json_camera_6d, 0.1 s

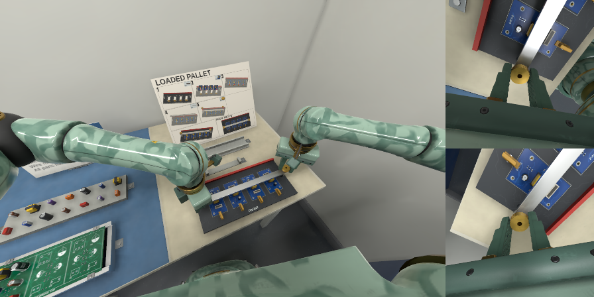R 227 68 532, 0 64 77, -94 -27 22, 26. L -75 160 457, 0 64 77, 55 64 -53, 25. Base. Head -10 50. Camera 522, 0 -64 -77
{"right": {"position": [0.227, 0.068, 0.532], "rotation": [-0.346, 0.721, -0.600, -0.938, -0.265, 0.222], "gripper": 0.026}, "left": {"position": [-0.075, 0.160, 0.457], "rotation": [0.834, -0.426, 0.350, 0.551, 0.641, -0.533], "gripper": 0.025}, "base": [0.000, 0.000, 0.000], "head": [-0.176, 0.874]}

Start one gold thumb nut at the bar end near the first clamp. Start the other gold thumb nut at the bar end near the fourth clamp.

{"right": {"position": [0.227, 0.068, 0.533], "rotation": [-0.769, 0.492, -0.409, -0.640, -0.590, 0.493], "gripper": 0.001}, "left": {"position": [-0.075, 0.161, 0.456], "rotation": [0.998, -0.044, 0.041, 0.060, 0.769, -0.637], "gripper": 0.001}, "base": [0.000, 0.000, 0.000], "head": [-0.175, 0.873]}
